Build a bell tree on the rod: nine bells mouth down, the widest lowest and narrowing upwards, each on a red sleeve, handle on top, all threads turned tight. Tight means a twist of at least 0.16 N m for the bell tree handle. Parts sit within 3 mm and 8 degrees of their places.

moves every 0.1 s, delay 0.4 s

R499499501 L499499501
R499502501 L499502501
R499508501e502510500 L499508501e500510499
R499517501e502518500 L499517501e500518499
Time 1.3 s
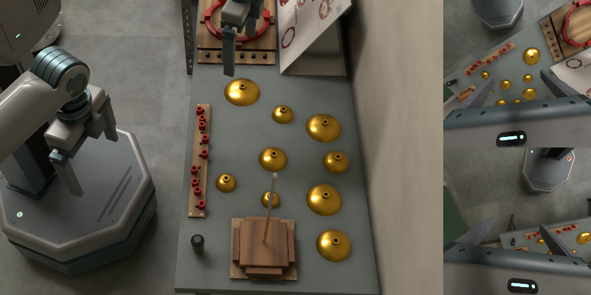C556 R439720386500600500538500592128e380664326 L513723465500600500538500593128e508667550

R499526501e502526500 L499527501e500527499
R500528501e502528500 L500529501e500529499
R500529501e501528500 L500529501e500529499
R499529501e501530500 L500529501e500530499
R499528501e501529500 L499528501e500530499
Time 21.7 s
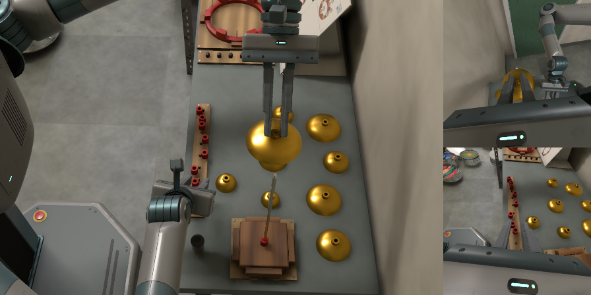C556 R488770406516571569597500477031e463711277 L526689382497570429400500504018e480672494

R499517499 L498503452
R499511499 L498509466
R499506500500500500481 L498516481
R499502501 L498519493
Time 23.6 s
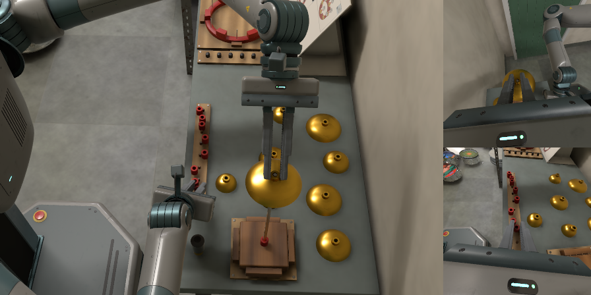C556 R488775406516571569597500477016e462714277 L526701365497570429400500504018e484678483

R499496500 L498566501
R499495501 L498566501
R499495500 L498567501
R499494500 L498567501
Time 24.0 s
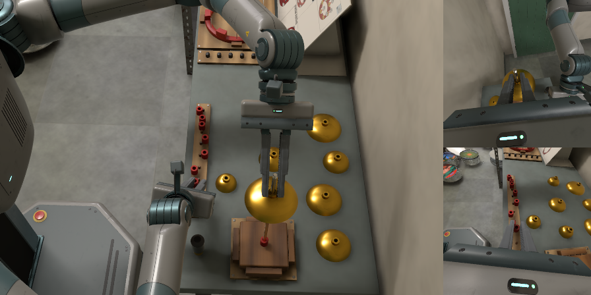C556 R488772406516571569597500477016e463713277 L526720366497571429400500504018e485688486

R499492500 L499565501
R499491500500501500500 L499560501
R499489499 L499553501e498530496
R500488499500502500500 L498542501
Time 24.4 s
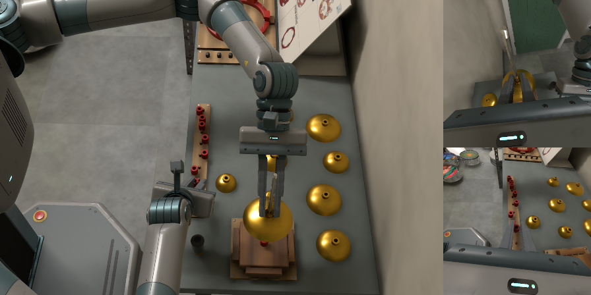C556 R488771406516571569597500477016e463712277 L526741366497570429400500504018e485701487

R500486498 L498530501
R501484497500502500500 L499518501
R501483496500502500500 L499509501500500500516
R502481494500503500500 L499504501
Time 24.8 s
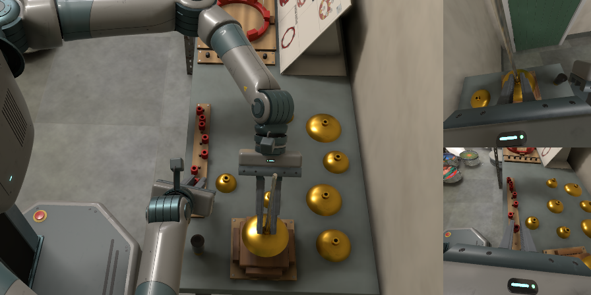C556 R488769406517571569597500476016e462710276 L526760366497570429400500504018e484711487

R502480493500503500500
R504479492500503500500e496485492 L499499502
R504478490500503500500e495482491 L499498504
R506476488500503500500 L500496511500499500500
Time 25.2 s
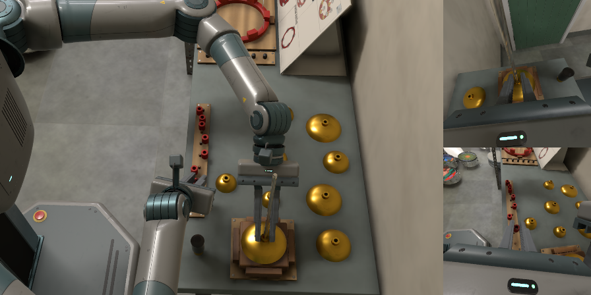C556 R488764405518571568597500474016e462708275 L526766366497570429400500504034e484713487

R506476486500504500500 L502495519500497500500
R508473483500504500500 L509493534500491500500
R509472481500505500500 L515492548500485500500
R511470477500505500500 L523493561500480500500
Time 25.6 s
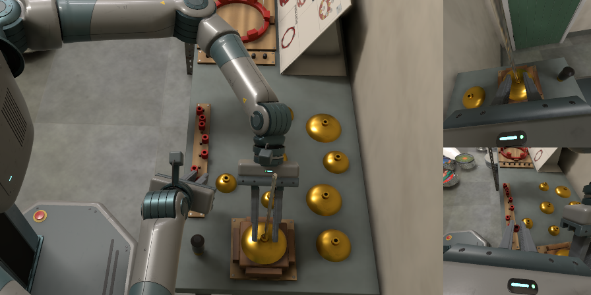C556 R490758402520571568596500471016e460703273 L526766366497570429400500504034e484713487

R513468474500505500500 L528493568500477500500
R516466469499506500500 L532495570500477500500
R518464466499507500500e480478481 L535496570500477500500
R521462462500507500500e478479479 L536498569500478500500e481489539
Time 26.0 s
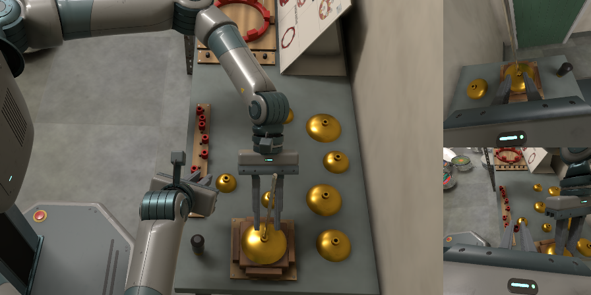C556 R493750396523570567594500467016e457697268 L529765377504571429400500494034e480711499

R523460460500508500500e477480481 L538499569501478500500e481490534
R525459458500508500500e477482482 L538499568501478500500e482490530
R526458458500508500500 L539500568501477500500
R527457459500508499500 L540501568500477500500
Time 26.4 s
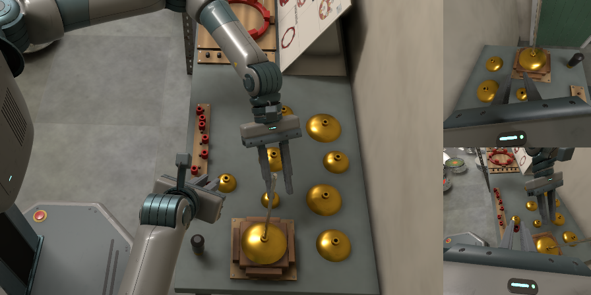C556 R498740387528571565592500461016e451691262 L539763398521571432405500470034e474708514

R528455460500509499500 L541503569500477499500
R529452464500509500500 L541505568500476499500
R529450469500510500500 L541507569500476500500
R527450479500509500500e501477505 L539509564501475500500
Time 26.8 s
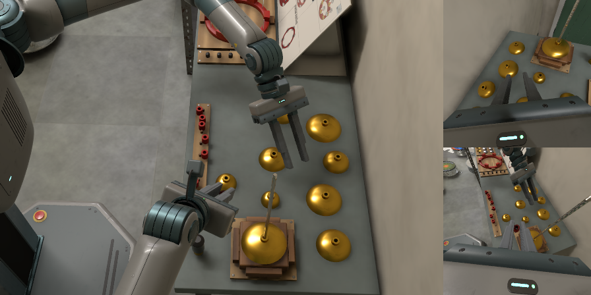C556 R506727374533571563588501453016e443685256 L551764419536571440414500448034e468705523

R524452488500508500500 L536512559501476500500
R518460496 L527513544501481499500
R512470501500504499500 L518512530500487499500
R506482503 L509508516
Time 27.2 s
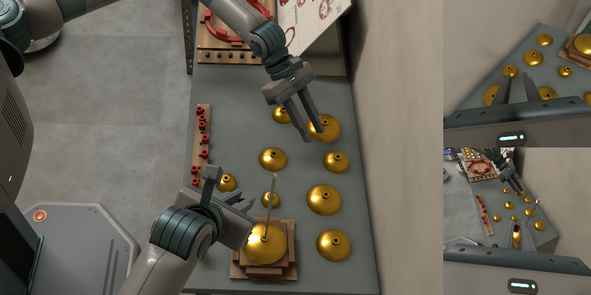C556 R515713363539571559583501445016e441680255 L564765440550571450430500429034e464705528

R502491502 L503504507500496500500
hold
R499498500500500500500
hold
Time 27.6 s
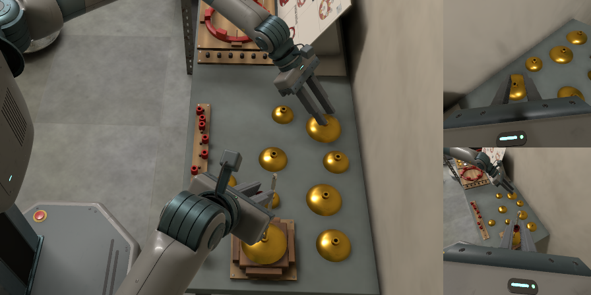C556 R521701361542571557580500440016e442674258 L572769454559571461445500416034e463707528

hold
R500484502 L500507499e504502495
R503472505 L501515499e504505494
R508470513 L501519499
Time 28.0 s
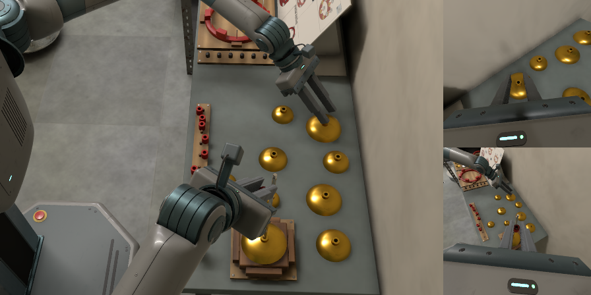C556 R522700362543570557580500439016e443674258 L573770455560571463447500415034e463707528

R513480521 L500517499
R514491522 L500511499
R512500518 L499505499500500500479
R507506511
